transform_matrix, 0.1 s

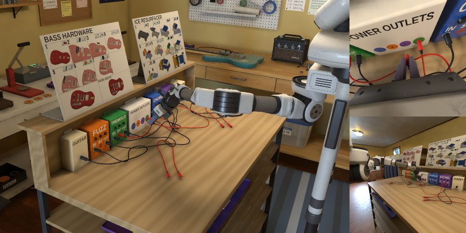R 899 79 906, 62 0 -78, -1 -100 0, 10. Base. Camera 59 1397 1600, 44 -81 -39, -87 -49 3
matrix: 0.784 -0.008 0.621 0.899 -0.007 -1.000 -0.004 0.079 0.621 -0.001 -0.784 0.906; gripper: 0.010
base: 0.000 0.000 0.000

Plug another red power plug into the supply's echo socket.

matrix: 0.784 -0.006 0.620 0.902 -0.005 -1.000 -0.002 0.079 0.620 -0.001 -0.784 0.905; gripper: 0.000
